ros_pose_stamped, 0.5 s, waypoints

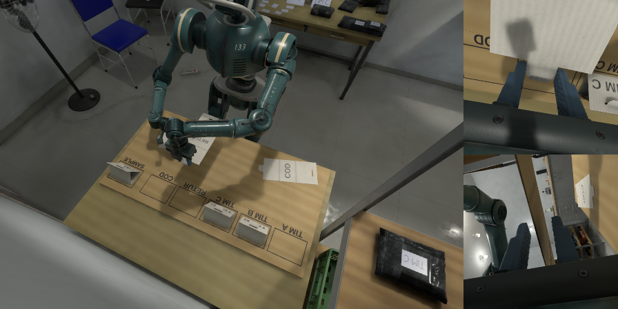R 402 -35 177, 1 100 1, 1 1 -100, 28. L 534 1 188, 2 -1 -100, -1 100 -1, 35. Base. Camera 896 394 1050, -47 -23 -85, -43 90 0
right_pose: {position: {x: 0.4022, y: -0.0351, z: 0.1771}, orientation: {x: -0.705, y: 0.001, z: -0.007, w: 0.709}}
right_gripper: {position: 0.0279}
left_pose: {position: {x: 0.5335, y: 0.0007, z: 0.1879}, orientation: {x: -0.003, y: 1.000, z: -0.003, w: 0.009}}
left_gripper: {position: 0.0355}
base: {forward: 0.0000, left: 0.0000, turn_left: 0.000}

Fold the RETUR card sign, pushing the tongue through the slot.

right_pose: {position: {x: 0.4023, y: -0.0351, z: 0.1771}, orientation: {x: -0.705, y: 0.001, z: -0.007, w: 0.709}}
right_gripper: {position: 0.0000}
left_pose: {position: {x: 0.5335, y: 0.0008, z: 0.1878}, orientation: {x: -0.003, y: 1.000, z: -0.003, w: 0.009}}
left_gripper: {position: 0.0334}
